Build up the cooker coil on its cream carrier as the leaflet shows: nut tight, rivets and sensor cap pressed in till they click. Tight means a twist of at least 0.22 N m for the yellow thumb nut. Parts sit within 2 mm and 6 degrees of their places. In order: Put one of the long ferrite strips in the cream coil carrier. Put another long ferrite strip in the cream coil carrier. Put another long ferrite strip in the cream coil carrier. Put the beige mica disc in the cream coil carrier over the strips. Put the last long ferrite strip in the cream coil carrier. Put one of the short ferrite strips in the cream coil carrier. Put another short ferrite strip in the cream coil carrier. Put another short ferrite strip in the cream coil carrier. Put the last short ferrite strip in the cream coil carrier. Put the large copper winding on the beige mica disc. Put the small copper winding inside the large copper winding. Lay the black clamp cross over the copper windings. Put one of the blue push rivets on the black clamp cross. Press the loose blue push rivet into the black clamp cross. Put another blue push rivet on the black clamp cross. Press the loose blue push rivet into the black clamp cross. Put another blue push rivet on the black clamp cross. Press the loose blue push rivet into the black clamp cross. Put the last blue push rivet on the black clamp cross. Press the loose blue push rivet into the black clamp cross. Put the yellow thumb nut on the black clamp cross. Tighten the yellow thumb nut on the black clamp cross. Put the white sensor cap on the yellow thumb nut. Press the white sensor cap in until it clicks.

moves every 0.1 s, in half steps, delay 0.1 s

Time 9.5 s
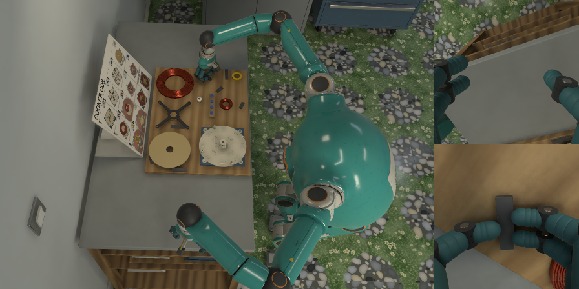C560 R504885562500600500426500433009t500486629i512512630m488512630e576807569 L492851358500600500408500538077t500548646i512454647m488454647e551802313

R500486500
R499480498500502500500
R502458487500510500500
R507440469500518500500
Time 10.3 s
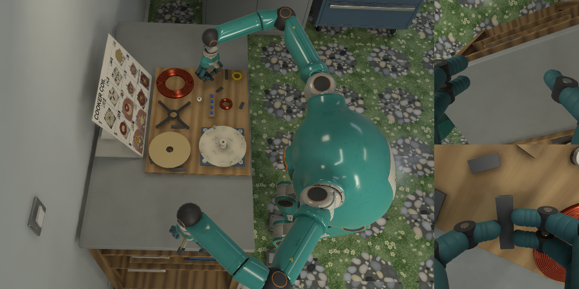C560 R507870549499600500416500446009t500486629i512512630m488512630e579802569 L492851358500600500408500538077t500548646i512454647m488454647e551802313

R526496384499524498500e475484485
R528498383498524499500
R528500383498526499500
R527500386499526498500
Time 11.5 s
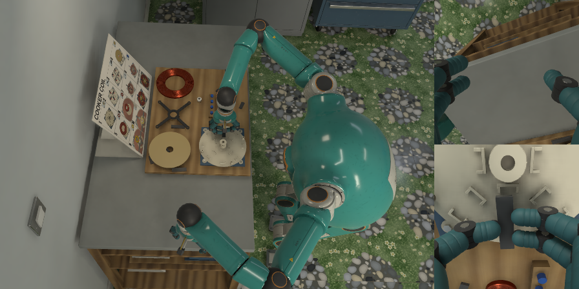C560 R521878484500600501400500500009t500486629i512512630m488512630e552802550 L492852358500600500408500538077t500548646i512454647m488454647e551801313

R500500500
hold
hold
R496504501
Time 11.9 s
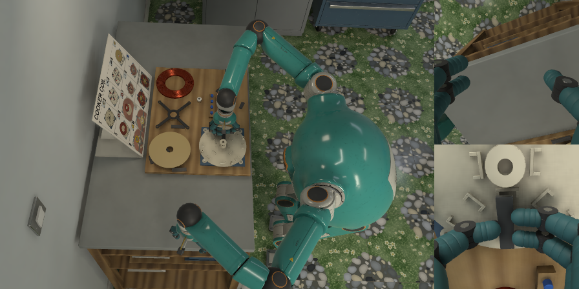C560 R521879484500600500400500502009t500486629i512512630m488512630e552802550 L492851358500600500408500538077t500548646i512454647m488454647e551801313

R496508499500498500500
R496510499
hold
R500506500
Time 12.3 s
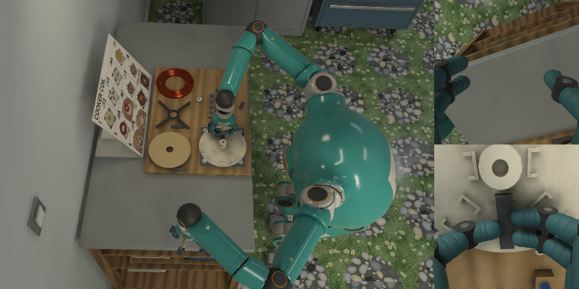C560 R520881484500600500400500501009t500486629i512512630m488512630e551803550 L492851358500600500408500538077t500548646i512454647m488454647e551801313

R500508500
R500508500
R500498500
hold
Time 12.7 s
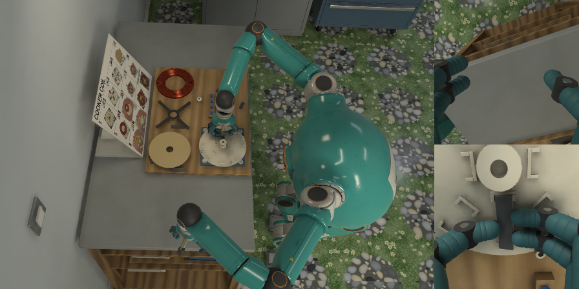C560 R520881484500600500400500501010t500485630i512512630m488512630e551804550 L492851358500600500408500538077t500548646i512454647m488454647e551801313

hold
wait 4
R502500499
R502502499
R500506500
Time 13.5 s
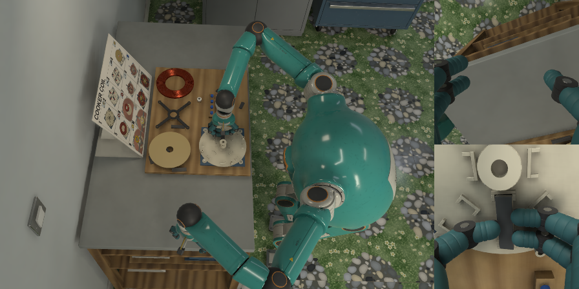C560 R521881484500600500400500501009t500485630i512512630m488512630e551804550 L492851358500600500408500538077t500548646i512454647m488454647e551801313

R500508500
hold
hold
hold
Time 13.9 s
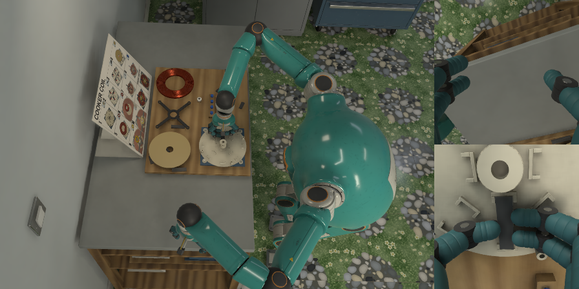C560 R521882484500600500400500501009t500486629i512512630m488512630e551804550 L492851358500600500408500538077t500548646i512454647m488454647e551801313

Rt500501500i500499500m500499500
Rt500499500i500501500m500501500
Rt500498500i500502500m500502500
Rt500497500i500503500m500503500
hold
Ri500503500m500502500
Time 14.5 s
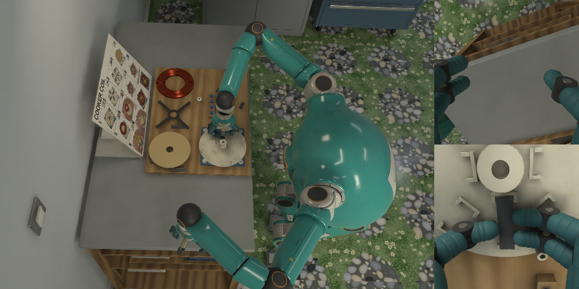C560 R521882484500600500400500501013t500484629i512514630m488514630e551804550 L492851358500600500408500538077t500548646i512454647m488454647e551801313

Ri500502500m500502500
hold
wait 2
R500488500
R499474504
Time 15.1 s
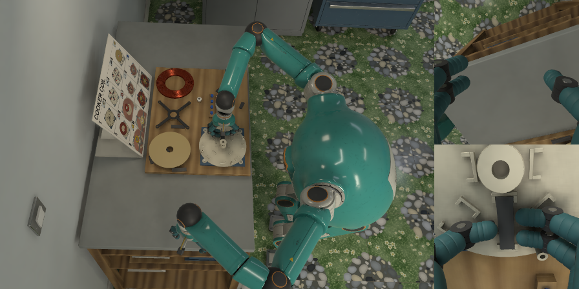C560 R521881484500600500400500501016t500483629i512516630m488516630e551804550 L492851358500600500408500538077t500548646i512454647m488454647e551801313

R501454516
R502440535500498500500
R504446570
R504462601
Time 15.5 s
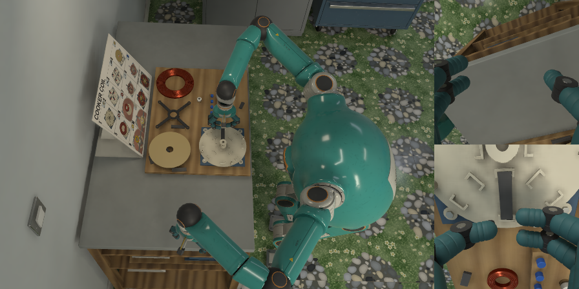C560 R521871489500600499400500500016t500483629i512516630m488516630e555800553 L492851358500600500408500538077t500548646i512454647m488454647e551801313

R505478615500500500500e588488558
R506490619e587492549
R506498619e583500542
R506500619502498501500e579504535
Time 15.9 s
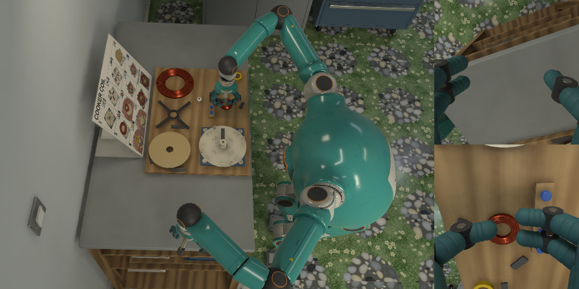C560 R523867515500600499400500500016t500483629i512516630m488516630e574798565 L492851358500600500408500538077t500548646i512454647m488454647e551802313

R504500620e572502527
R504502622e566500520
R506502619
R506504619
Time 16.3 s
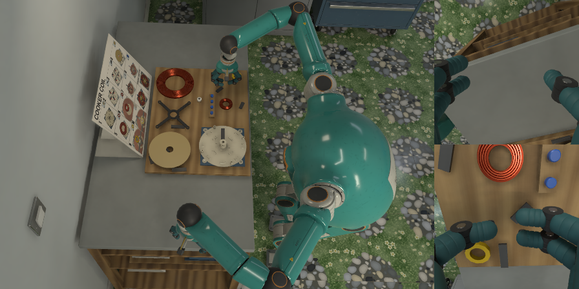C560 R524867542500600499400500499016t500483629i512516630m488516630e591798572 L492851358500600500408500538077t500548646i512454647m488454647e551801313

R506514613
R504522601
R503532566
R501540531
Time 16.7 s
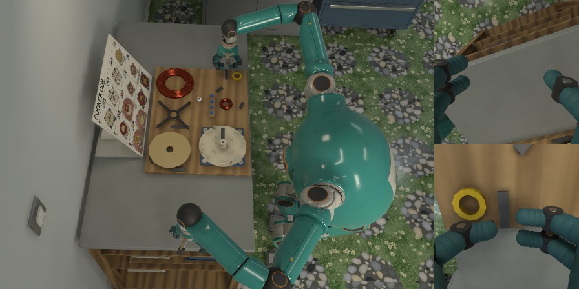C560 R526871565500600499400500499016t500483629i512516630m488516630e599799573 L492851358500600500408500538077t500548646i512454647m488454647e551801313

R499528511
hold
hold
hold
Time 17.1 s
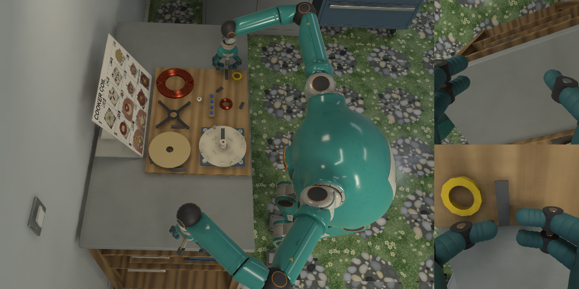C560 R526875568500600500400500499016t500483629i512516630m488516630e599800574 L492851358500600500408500538077t500548646i512454647m488454647e551801313

hold
Rt500499501i500501501m500500501
Rt500493507i500507507m500507507
Rt500477516i500524516m500524516
Rt500458517i500544517m500544517
Rt500452510i500550509m500550509
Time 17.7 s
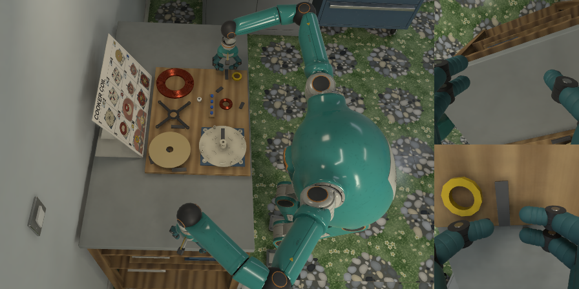C560 R526875568500600500400500499031t500476636i512524638m488524638e599800574 L492851358500600500408500538077t500548646i512454647m488454647e551801313

hold
Rt500480497
Rt500492498
hold
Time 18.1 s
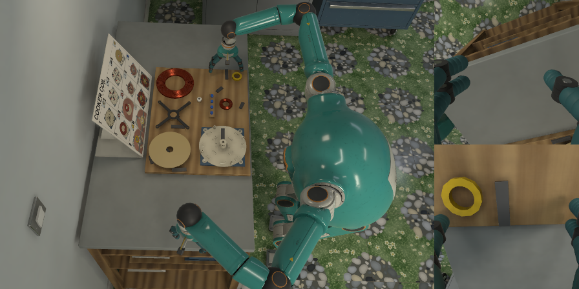C560 R526875568500600500400500499126t500429647i512572647m488572647e599800574 L492851358500600500408500538077t500548646i512454647m488454647e551801313

Rt500504500i500496500m500496500
Rt500512500i500488500m500488500
hold
Rt500510499i500489499m500490499
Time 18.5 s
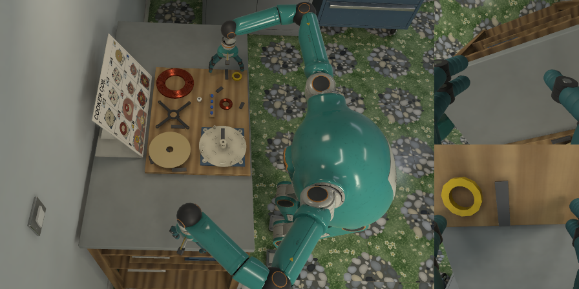C560 R526875568500600500400500499121t500431646i512568647m488568647e599800574 L492851358500600500408500538077t500548646i512454647m488454647e551801313

Rt500507499i500489499m500490499
Rt500506500i500489500m500489500
Rt500505500i500488500m500488500
Rt500506500i500487500m500488500
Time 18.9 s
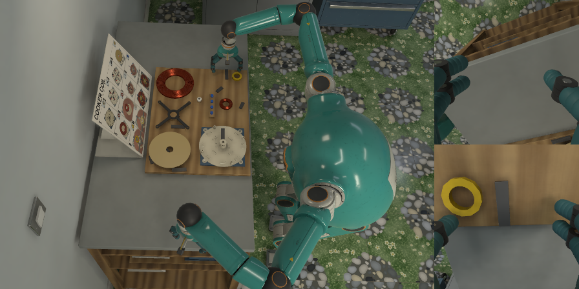C560 R526875568500600500400500499095t500442646i512554646m488554646e599800574 L492851358500600500408500538077t500548646i512454647m488454647e551801313

Rt500508500i500488500m500488500
Rt500508500i500488500m500488500
Rt500509500i500488500m500488500
Rt500509500i500488500m500488500
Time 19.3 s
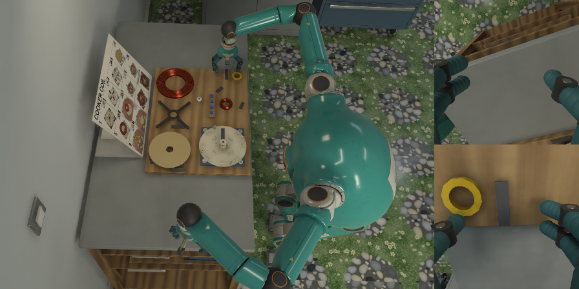C560 R526875568500600500400500499074t500449646i512540646m488541647e599800574 L492851358500600500408500538077t500548646i512454647m488454647e551801313

Rt500509500i500488500m500488500
Rt500509500i500488500m500488500
Rt500511500i500488500m500488500
Rt500512500i500495500m500495500
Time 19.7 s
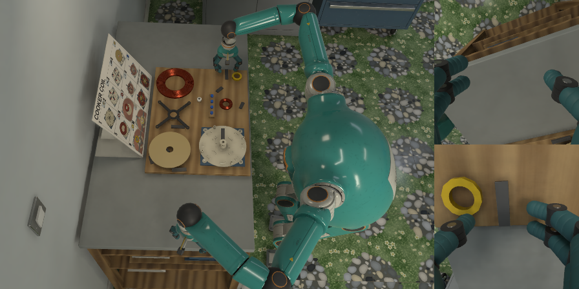C560 R526875568500600500400500499050t500460646i512526647m488527647e599800574 L492851358500600500408500538077t500548646i512454647m488454647e551801313

Rt500512500i500495500m500495500
Rt500512500m500497500
Rt500503499m500497499
Rt500511496i500490497m500489497
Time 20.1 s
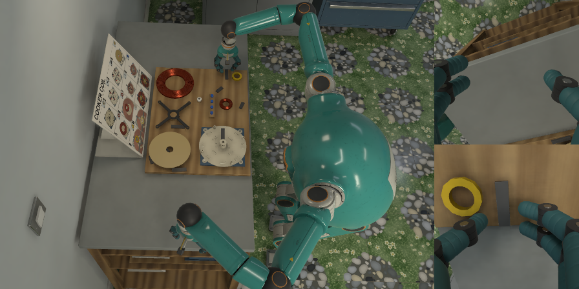C560 R526875568500600500400500499029t500474646i512519647m488520647e599800574 L492851358500600500408500538077t500548646i512454647m488454647e551801313

Rt500503500i500499500m500499500
Rt500511497i500493498m500493498
Rt500499502i500504502m500504502
Rt500502500i500499500m500499500
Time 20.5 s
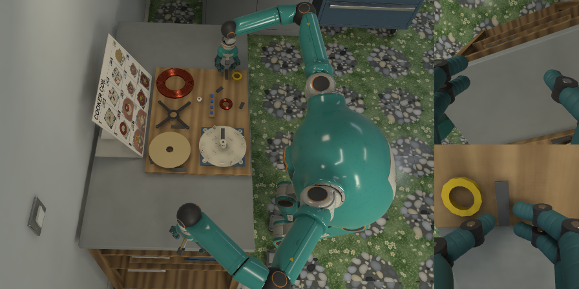C560 R526875568500600500400500499016t500481644i512514646m488515646e599800574 L492851358500600500408500538077t500548646i512454647m488454647e551801313

Rt500497502i500505501m500505501
Rt500499501
hold
hold
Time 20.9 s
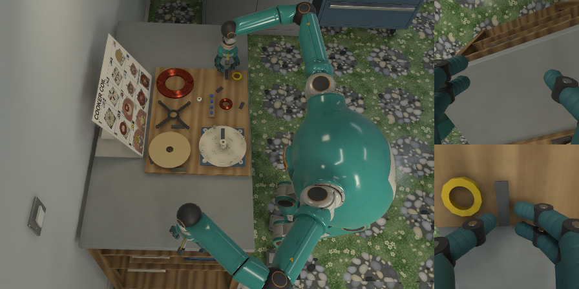C560 R526875568500600500400500499019t500481645i512517646m488517646e599800574 L492851358500600500408500538077t500548646i512454647m488454647e551801313

R502504501t500503500i500497500m500497500
R504510501t500506498i500495499m500496499
R504512501t500503500i500497500m500498500
R502512501t500507498i500495499m500495499
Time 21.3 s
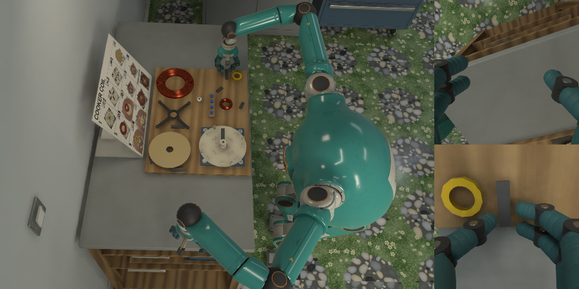C560 R526876568500600500400500499016t500483645i512516646m488516646e599800574 L492851358500600500408500538077t500548646i512454647m488454647e551801313

R502518501t500514494i500490496m500490496
R502524499t500501500i500498500m500499500
R500516500t500494502i500504501m500503501
Rm500506503
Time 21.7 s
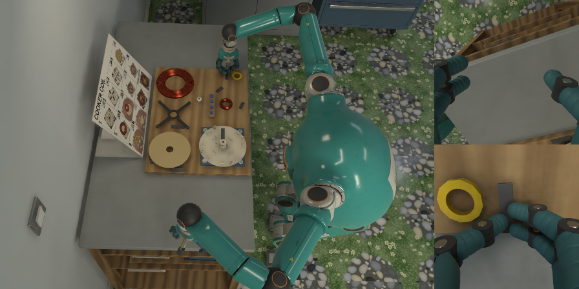C560 R527880568500600500400500499000t500493641i512508644m488509644e599801574 L492851358500600500408500538077t500548646i512454647m488454647e551801313

R500504500i500508503m500507503
R500506500500498500500t500498501i500507503
Ri500502501m500501501
R500500500
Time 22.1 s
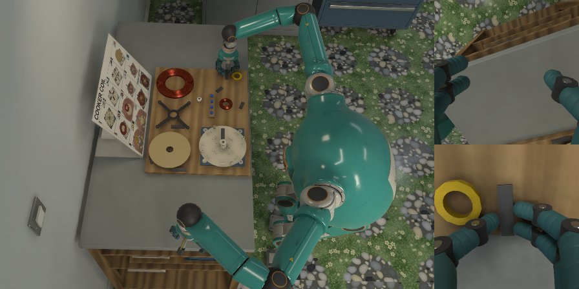C560 R527881568500600500400500499014t500484645i512515646m488515646e598801574 L492852358500600500408500538077t500548646i512454647m488454647e551801313

Rt500503500i500496500m500497500
Rt500505500i500495500m500495500
Ri500495500m500495500
Rt500502500i500494500m500494500
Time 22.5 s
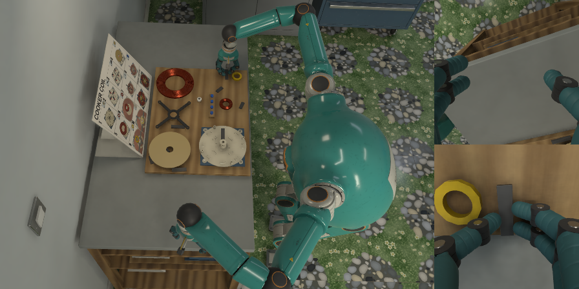C560 R527881568500600500400500498010t500486646i512513647m488514647e598801574 L492851358500600500408500538077t500548646i512454647m488454647e551801313

Ri500499499m500498499
Rt500504498i500497498m500497498
Rt500507497i500496497m500496497
Ri500495498m500496498
Rt500505498
Rm500496499
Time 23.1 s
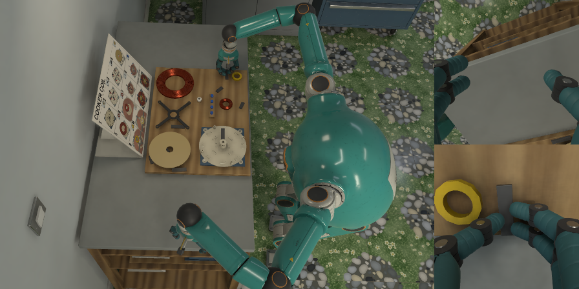C560 R527881568500600500400500498004t500490644i512511646m488511646e598801574 L492851358500600500408500538077t500548646i512454647m488454647e551801313

hold
hold
Rt500502499i500497499m500497499
Rt500503499i500497499m500496499
Rt500504499i500496499
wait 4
R502502501
R501500502
R500500500
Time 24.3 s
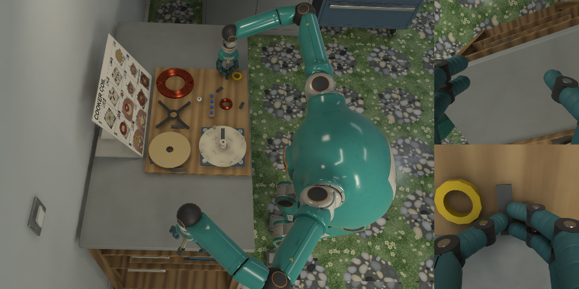C560 R527880568500600500400500498000t500493644i512508646m488509646e599801574 L492852358500600500408500538077t500548646i512454647m488454647e551801313

R500498500
R500496500t500504498
R500490500
R499480496
R497460484
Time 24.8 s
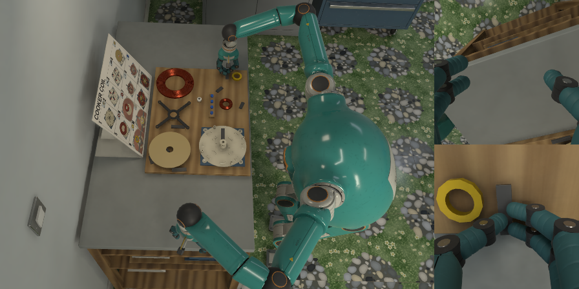C560 R527879568500600500400500498000t500492644i512508646m488508646e599801574 L492851358500600500408500538077t500548646i512454647m488454647e551801313

R498442465
R498446430500502500500
R496462399
R494480385e462490490
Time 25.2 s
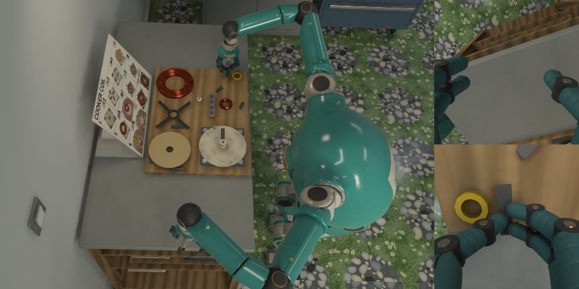C560 R526869559499600500400499499000t500492644i512508646m488508646e599799573 L492851358500600500408500538077t500548646i512454647m488454647e551801313

R494492381e450490487
R496496380e442500486
R496500380498502499500e432502480
R494502381e426498474
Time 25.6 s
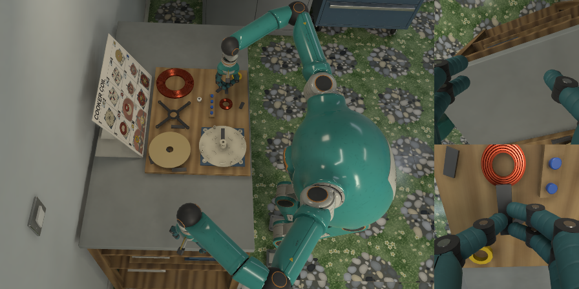C560 R525866533499600501400499499000t500492644i512508646m488508646e589798571 L492851358500600500408500538077t500548646i512454647m488454647e551801313

R494500381e421496467
R496500380499500498500e414496456
R495500383e411496447
R494500381
